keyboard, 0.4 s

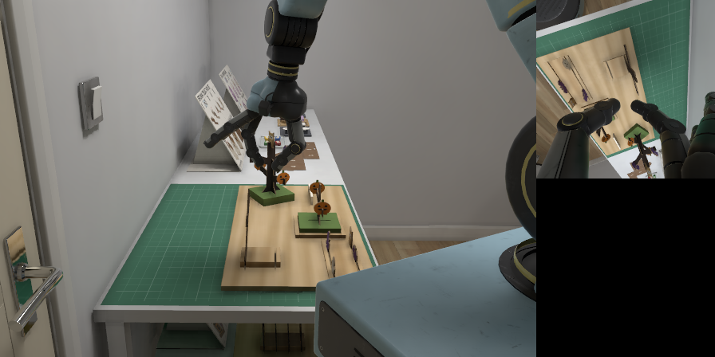R 2 298 999, -14 98 13, -92 -18 34, 17, tips 0 -21 176, 30 125 157, 0 19 178, -30 125 157. Camera 538, 0 32 95, 100 0 0

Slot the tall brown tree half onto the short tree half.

> a34 f30 s20 i4 q17 x1
